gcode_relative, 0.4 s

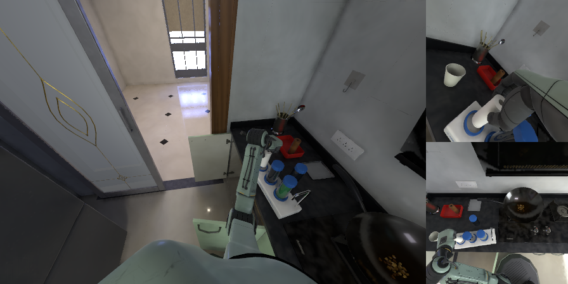R 663 261 170, 16 -3 -99, 98 -13 16, 35, tips 20 28 148, 30 81 150, 8 84 149, -14 51 67. Base. Camera 84 62 766, 48 54 -69, 75 -66 0

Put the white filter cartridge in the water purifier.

G91 G1 X0.1 Y-0.1 Z-11.0 A-0.3 B0.3 C0.0 S20.5
